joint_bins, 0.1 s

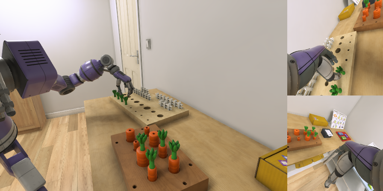R joints 157 20 -79 131 -87 100 -70, 355 16 282, 0 0 -100, 100 0 0, 96, tips 15 -12 123, 21 106 124, 4 106 125, -13 107 122. L joints -20 38 89 106 83 -83 -23, 187 612 108, 0 0 -100, -97 -25 0, 36, tips 15 -21 124, 24 -72 125, 6 -72 125, -10 -41 66. Torso joints 307. Base. Camera 781 -59 391, -53 78 -32, 84 55 -5

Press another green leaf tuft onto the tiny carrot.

128 128 128 128 128 128 128 255 128 128 128 128 128 128 128 128 128 128 128 128 130 126 123 128 126 131 126 95 128 128 128 128 128 128 128 128 128 128 128 128 128 128 128 128
